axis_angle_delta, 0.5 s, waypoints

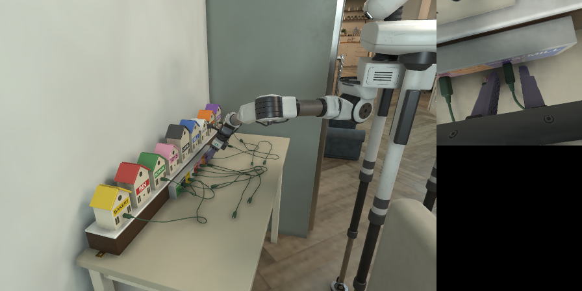R 856 -40 40, 50 0 -86, 2 -100 1, 28. Base. Camera 381 1132 642, 32 -86 -40, -94 -33 -3

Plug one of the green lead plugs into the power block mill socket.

position: -3.7 -0.6 2.7; rotation: 0.00 0.01 1.00 7.1
